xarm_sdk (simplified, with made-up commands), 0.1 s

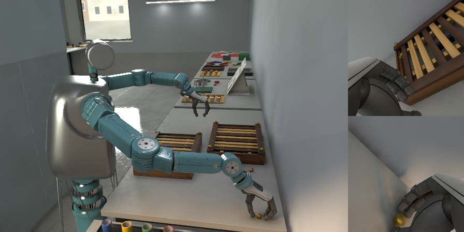R 572 -644 15, 0 -1 -100, 87 -49 0, 26, tips 15 26 124, 24 67 125, 6 67 125. L 661 98 139, 1 1 -100, -97 26 0, 27, tips 15 -26 124, 24 -68 125, 6 -68 125. Base. Camera 49 -1386 686, 28 90 -33, 95 -30 -4
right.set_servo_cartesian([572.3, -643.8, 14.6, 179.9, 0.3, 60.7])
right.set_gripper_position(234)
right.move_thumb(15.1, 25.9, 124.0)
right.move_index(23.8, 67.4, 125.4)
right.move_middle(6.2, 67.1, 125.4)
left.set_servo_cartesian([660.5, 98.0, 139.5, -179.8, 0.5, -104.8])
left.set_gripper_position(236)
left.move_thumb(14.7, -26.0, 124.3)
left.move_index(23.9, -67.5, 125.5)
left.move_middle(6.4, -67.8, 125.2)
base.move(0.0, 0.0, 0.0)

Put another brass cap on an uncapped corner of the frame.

right.set_servo_cartesian([572.3, -643.6, 13.9, 179.9, 0.3, 60.7])
right.set_gripper_position(158)
right.move_thumb(15.1, 29.4, 124.0)
right.move_index(23.7, 63.0, 125.3)
right.move_middle(6.2, 62.9, 125.4)
left.set_servo_cartesian([660.6, 97.9, 139.4, -179.8, 0.5, -104.8])
left.set_gripper_position(231)
left.move_thumb(15.0, -26.6, 124.3)
left.move_index(23.9, -67.1, 125.4)
left.move_middle(6.3, -67.1, 125.2)
base.move(-0.1, 0.2, 0.0)
